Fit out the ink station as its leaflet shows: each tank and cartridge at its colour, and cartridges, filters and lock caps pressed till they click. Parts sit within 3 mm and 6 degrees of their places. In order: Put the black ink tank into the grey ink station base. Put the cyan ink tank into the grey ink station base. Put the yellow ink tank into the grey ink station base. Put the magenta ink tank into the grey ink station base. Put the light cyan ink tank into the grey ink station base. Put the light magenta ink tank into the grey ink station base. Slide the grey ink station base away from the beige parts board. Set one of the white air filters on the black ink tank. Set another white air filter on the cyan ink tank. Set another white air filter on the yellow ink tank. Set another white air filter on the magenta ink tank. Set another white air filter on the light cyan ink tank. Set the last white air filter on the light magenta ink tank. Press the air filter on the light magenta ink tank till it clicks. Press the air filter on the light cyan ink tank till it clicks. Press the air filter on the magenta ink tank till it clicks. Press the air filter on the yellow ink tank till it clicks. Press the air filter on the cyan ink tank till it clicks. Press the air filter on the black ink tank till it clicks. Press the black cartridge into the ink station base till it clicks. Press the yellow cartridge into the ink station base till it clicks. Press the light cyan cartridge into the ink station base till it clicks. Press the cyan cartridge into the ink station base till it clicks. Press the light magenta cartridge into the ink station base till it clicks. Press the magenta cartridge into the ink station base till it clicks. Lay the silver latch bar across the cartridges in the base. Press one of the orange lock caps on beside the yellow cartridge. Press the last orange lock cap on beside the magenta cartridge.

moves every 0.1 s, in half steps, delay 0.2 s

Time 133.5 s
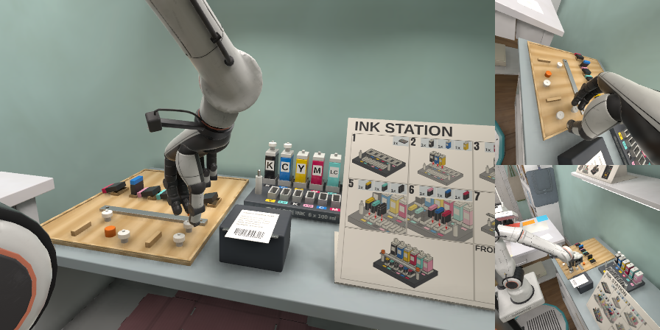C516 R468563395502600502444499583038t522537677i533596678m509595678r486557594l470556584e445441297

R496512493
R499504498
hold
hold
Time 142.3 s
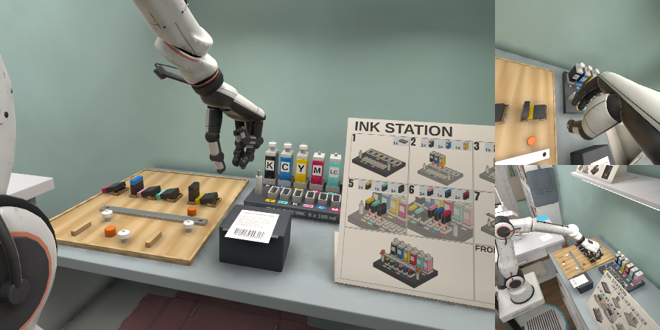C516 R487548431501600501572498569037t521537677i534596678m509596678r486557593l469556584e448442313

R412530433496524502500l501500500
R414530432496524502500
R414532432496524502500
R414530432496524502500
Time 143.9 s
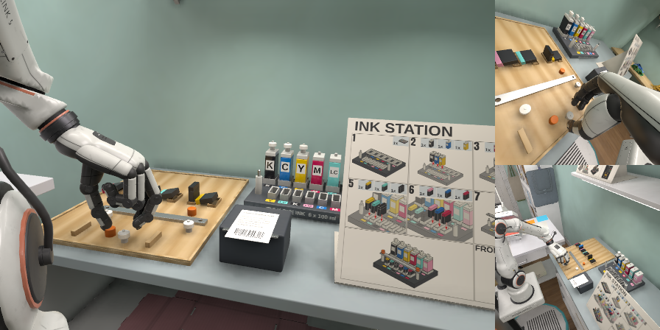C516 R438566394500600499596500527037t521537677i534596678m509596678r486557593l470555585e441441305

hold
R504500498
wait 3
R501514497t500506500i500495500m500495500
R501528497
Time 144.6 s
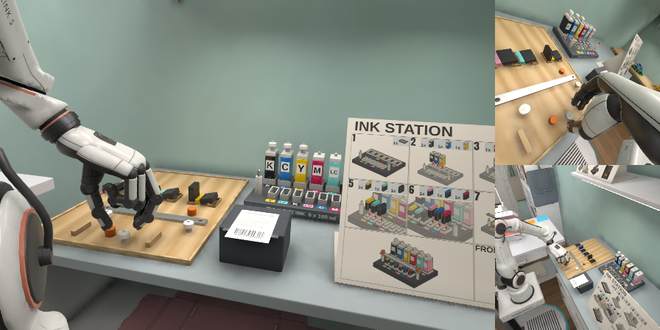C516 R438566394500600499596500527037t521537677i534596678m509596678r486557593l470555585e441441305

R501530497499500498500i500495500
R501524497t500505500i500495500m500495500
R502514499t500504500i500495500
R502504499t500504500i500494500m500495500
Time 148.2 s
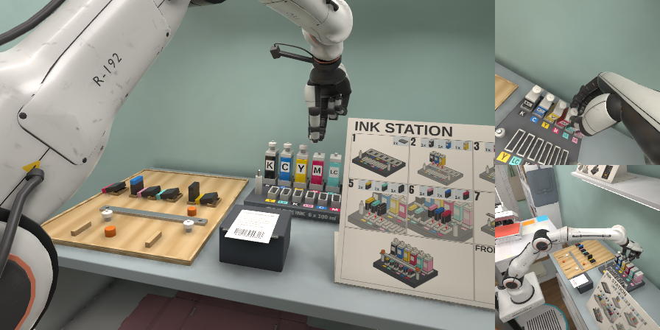C516 R547536466501600499530501595011t520549676i534585678m509578677r485561580l469559573e482469349

R505510504
hold
Rt502507499m500499500r500501499
Rt502505499m500500501
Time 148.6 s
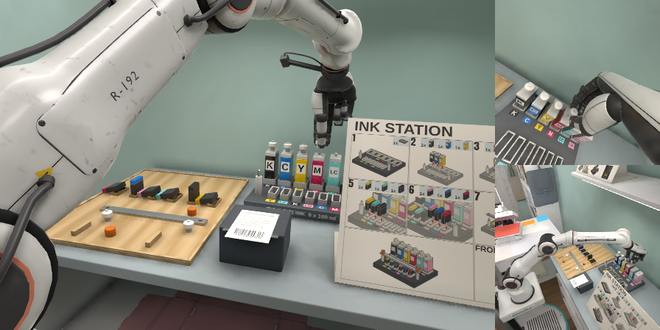C516 R550539468501600499528501596011t520549676i534585678m509578677r485561580l469559573e484472351

R499498498t502506499
hold
hold
hold
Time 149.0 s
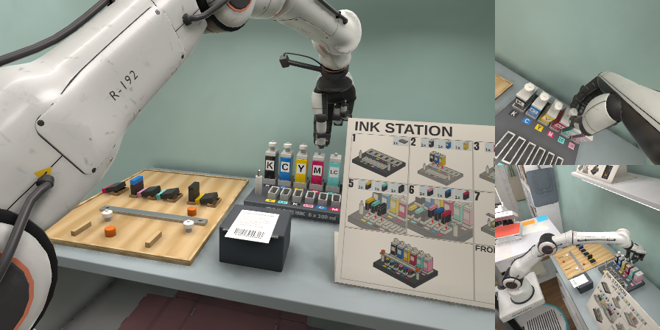C516 R550539468501600499528500596012t520548676i534585678m509578678r486561579l469559573e484472351

hold
R497496499
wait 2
R496498497
hold
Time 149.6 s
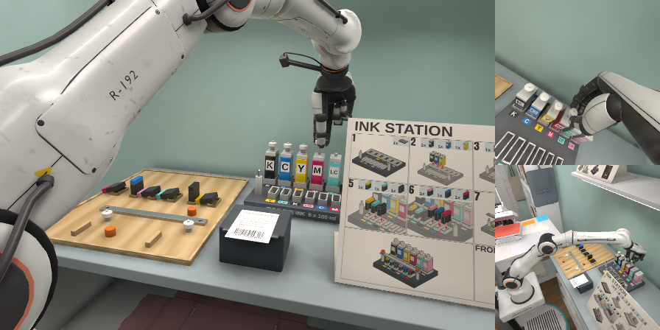C516 R550539468501600499528500596012t520548676i534585678m509578678r486561579l469559573e484472351

R499498498
R503502496504500498500
R504504495505500497500
R502504495505500497500
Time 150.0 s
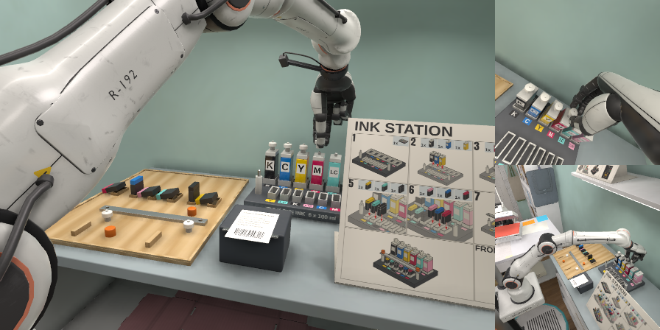C516 R550539468502600500528499596012t520548676i534585678m509578678r486561579l469559573e484471351

R499504498
R499506498
R499510498
R499510498
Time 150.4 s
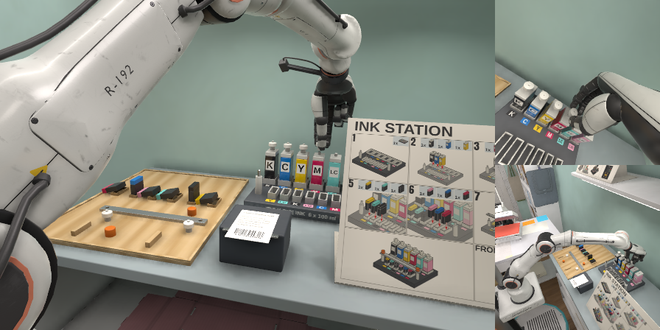C516 R550541468503600503528497596012t520548676i534585678m509578678r486561579l469559573e484470350

R499506498
hold
hold
R497498499
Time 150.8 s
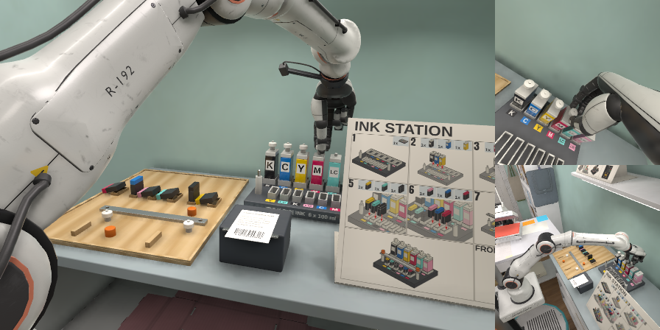C516 R551542468503600503528497596012t520548676i534585678m509578678r486561579l469559573e484470350

hold
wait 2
R499500498t501503499i499497499
R499502498t501500500i500499500
Rt500499500i500501500m500501500
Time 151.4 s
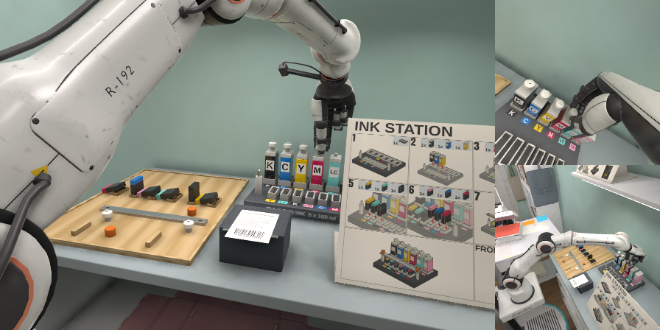C516 R550543468503600503528497596012t520548676i534585678m509578678r486561579l469559573e484470350

R498494496t500499500i500502500m500502500
R490474494500502500500t500498500i500503500m500503500
R479452490500506500500t500497500i500503500m500504500
R452450482500512500500t501492500i500508500m500513500r500497504l500499502
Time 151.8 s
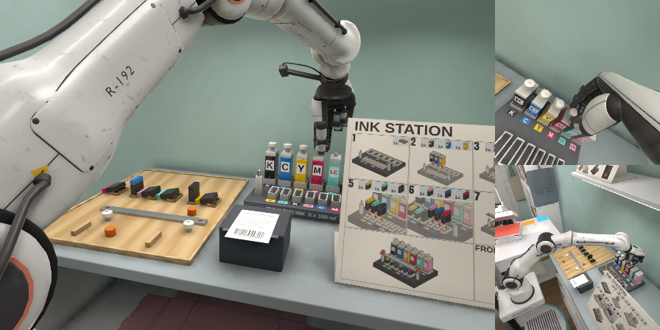C516 R550543468503600503528497596015t520546677i534586678m509579678r486561579l469559573e484470350

R430464473500520500500t501492500i500508500m500515500r500496505l501497508
R413488466498526501500i500505500r500497509l500499506
R407506462498528501500r500499506l501499503
R408518464497526499500l501500502
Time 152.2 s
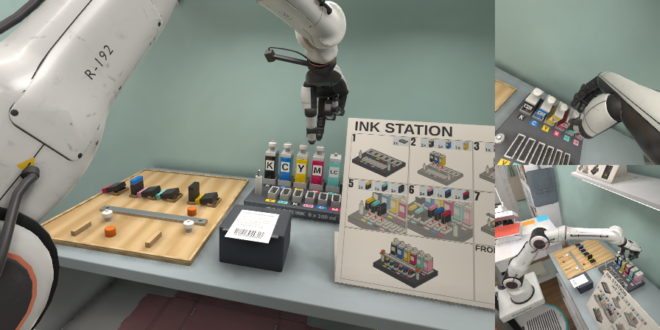C516 R539534464503600503540496592034t521539677i534595678m509593678r486558584l469557577e472458341

R409520463497526499500r500500503l501500502
R413522466496524502500r500500503l500500502
R412522464496524502500r500500503l500500502
R410522465496526500500r500500503l500500502
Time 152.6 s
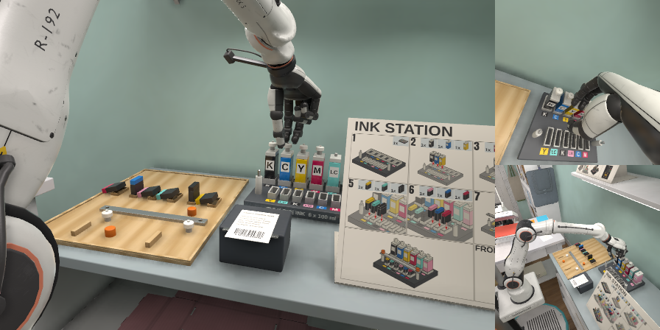C516 R519538456503600502558496582037t521537677i534595678m509596678r486557590l469557581e460450332

R405524463497528499500l501500502
R404526461498528501500
R406526460496528502500r500500501l501499501
R404526461496528502500l500499501
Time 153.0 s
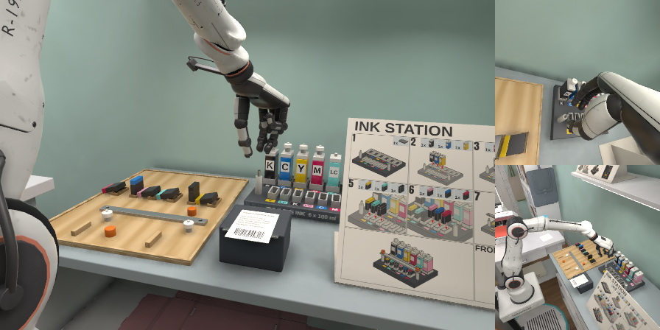C516 R499543448503600502573497568037t521537677i534595678m509596678r486557593l469557583e452446325

R402526462496528502500
R404526461496528502500
R404526461496528502500l501500501
R403526460496528502500
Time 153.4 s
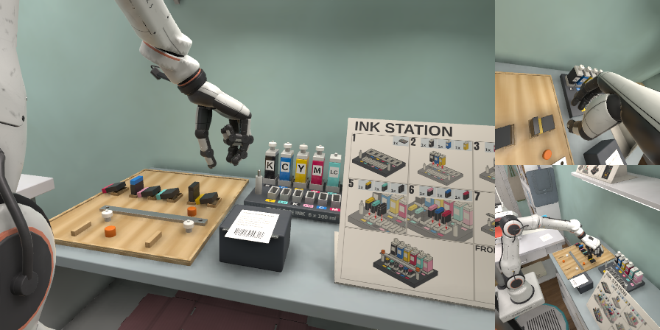C516 R479549440502600501586497551037t521537677i534595678m509596678r486557594l469556584e445445323

R404528461496528502500
R404528461496528502500
R402526462497528504500
R401526460497530504500
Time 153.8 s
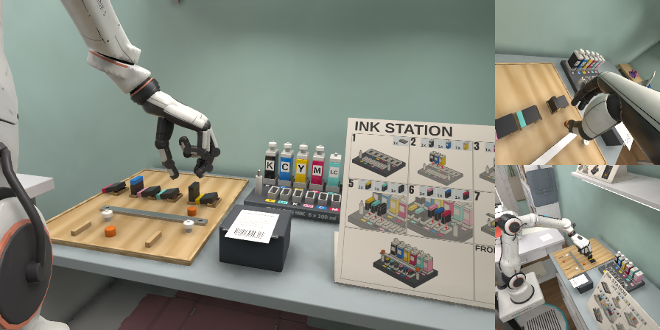C516 R460553433502600501594497534037t521537677i534595678m509596678r486557594l470556585e441445324

R403526460496530505500
R407526462496528505500
R412524464497526504500
R426524468496522502500
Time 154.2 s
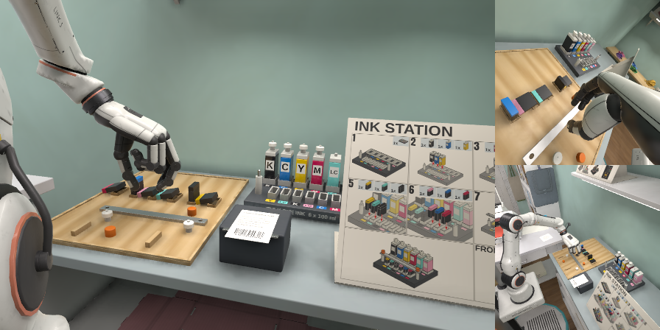C516 R436560424501600500600499509037t521537677i534595678m509596678r486557594l470556585e432449330

R440520474497518504500
R462518483497510504500
R479518490499506503500
R493512495
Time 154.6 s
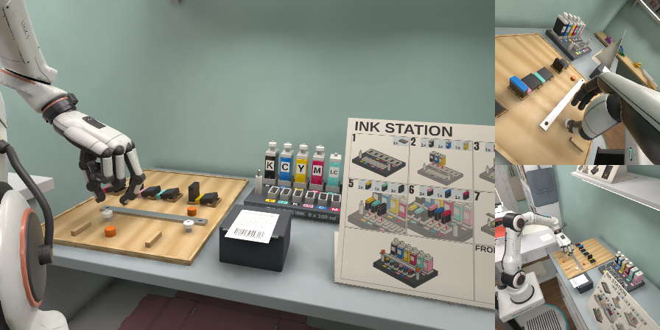C516 R421564418501600500600499494037t521537677i534595678m509596678r486557594l470556585e426451334

hold
hold
R502498499
hold
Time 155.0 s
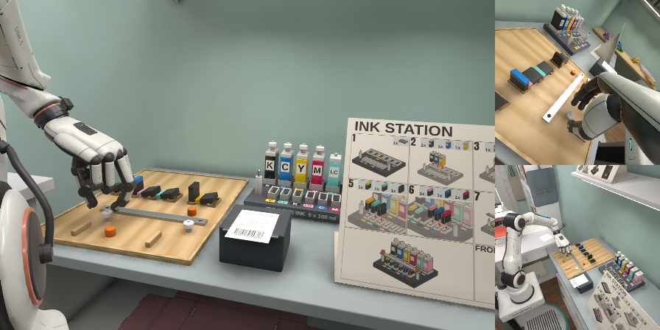C516 R419567418500600499600500492037t521537677i534595678m509596678r486557594l470556585e426452335

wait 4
R504498498
hold
hold
hold
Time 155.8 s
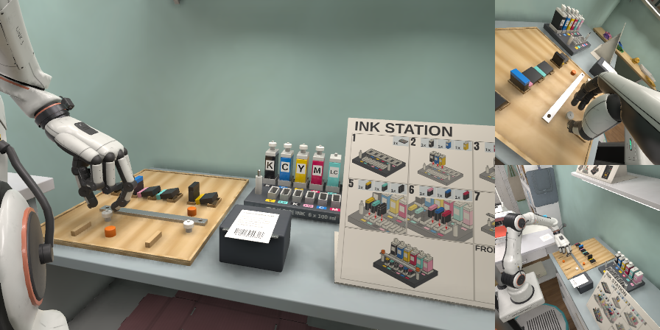C516 R420567418500600499600500492037t521537677i534595678m509596678r486557594l470556585e426452335

R502512495t500505500i499494500m500495500
R502526495
R502530495t500505500i500494500
R501522497t500504500i500494500m500495500
R501510497500500500500t500504500i500494500
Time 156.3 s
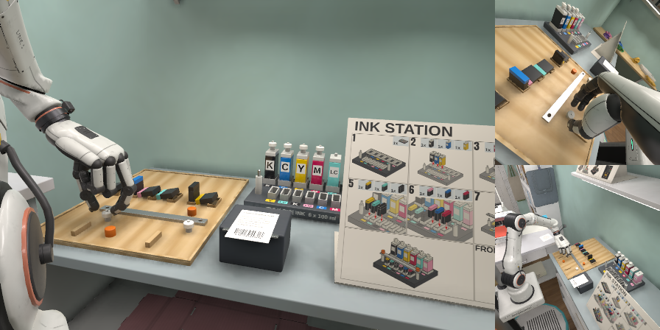C516 R420571417500600499600500492028t521541677i533590678m509592678r486557594l470556585e425453336

Rt500504500i500494500m500495500
Rt500504500i500494500m500495500
Rt501500500i500499500m500495500
Rt500499500m500495500
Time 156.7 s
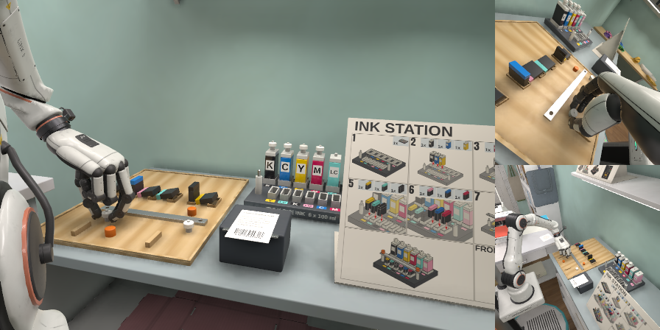C516 R420573417500600499600500492019t521545677i534584679m508586678r486557594l470556585e425453337

R502496499m500495500
R507482501m500495500
R519466506500496500500m500495500
R546464515500490500500m500495500
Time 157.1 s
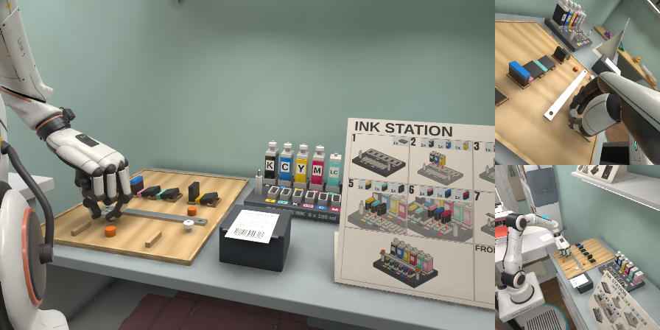C516 R420572417500600499600500492017t521544677i534584679m508580678r486557594l470556585e425453337

R573472521500484500500t501504499i500497499m500500499
R591474528500478500500t501508498i499496499m500500499r500500498l500500499
R600472532500476500500t501512497i499494498m500498498r500500496l500500496
R605470534500476500500t501512497i499494498m500496498r500500496l501500496
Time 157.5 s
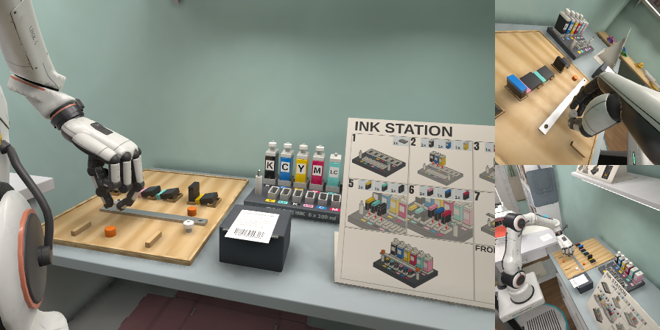C516 R431566421500600498600500501015t521544677i534583678m509577678r486557594l470556585e432450332

R605470534502476499500t501510498i499493498r500500496l501501496
R604468532504476498500r500500496l501501496
R604468532504476498500r500500496
R604470532502476499500r500501496l500501497
